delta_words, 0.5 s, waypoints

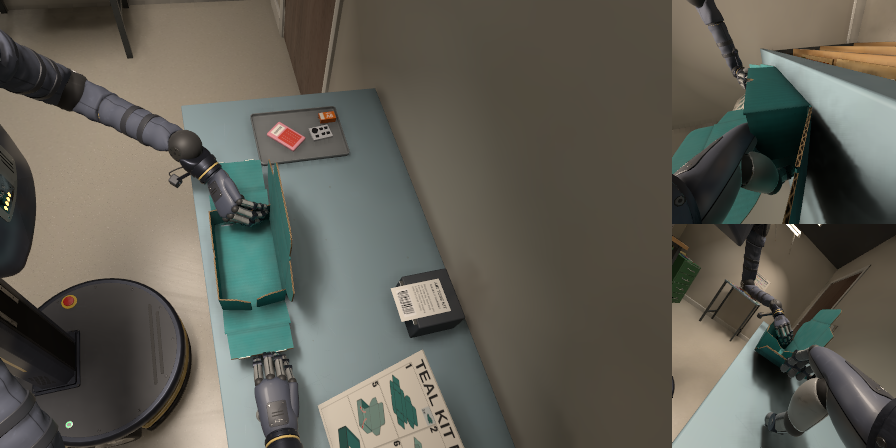R -9 970 193, -12 84 54, -18 -55 82, 63, tips 15 7 124, 21 86 126, 4 85 125, -13 87 122, -28 89 109. L -50 980 569, 83 55 5, -10 6 99, 0, tips 15 -40 123, 20 -52 125, 5 -52 125, -12 -51 121, -27 -50 109. Camera 1873, 12 86 49, 99 -14 0

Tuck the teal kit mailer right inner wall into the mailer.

R left 7 up 23 away 37 tipaway 10 tipleft 2 open 1t500500500i500500499m501502501r500500500l500499500 L down 3 tipright 1t501474488i499518491m500507496r500504498l500500500
